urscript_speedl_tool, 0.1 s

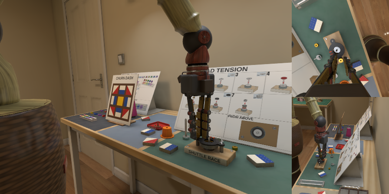R 153 187 508, 0 100 0, -91 0 -41, 22. Base. Camera 251, -1 13 99, 100 5 0

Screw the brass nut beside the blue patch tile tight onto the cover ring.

speedl(in_tool([0.000, 0.000, 0.000, -0.03, 0.00, -2.22]), a=5)
rq_move(212)
set_base([0.000, 0.000, 0.00])
